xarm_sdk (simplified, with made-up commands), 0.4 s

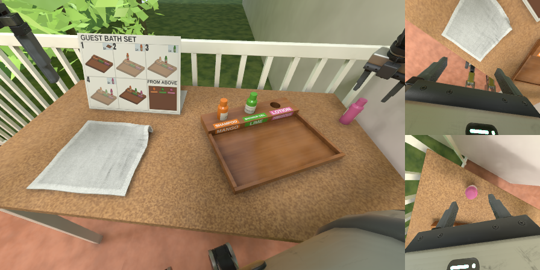R 367 -697 144, 5 -20 -98, -97 -26 0, 70. L 449 196 302, 0 0 -100, 0 -100 0, 110. Base. Head -19 48. Camera 115 -26 435, 64 -22 -74, -33 -95 0
right.set_servo_cartesian([366.9, -697.2, 143.6, 179.9, -12.0, -74.9])
right.set_gripper_position(544)
left.set_servo_cartesian([448.5, 195.8, 301.6, 179.9, 0.0, 0.0])
left.set_gripper_position(850)
base.move(0.0, 0.0, 0.0)
head.move(-19.0, 47.6)

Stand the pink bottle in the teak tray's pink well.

right.set_servo_cartesian([369.3, -700.1, 120.1, 179.9, -12.0, -74.9])
right.set_gripper_position(475)
base.move(0.0, -0.1, 0.0)
head.move(-18.8, 47.5)
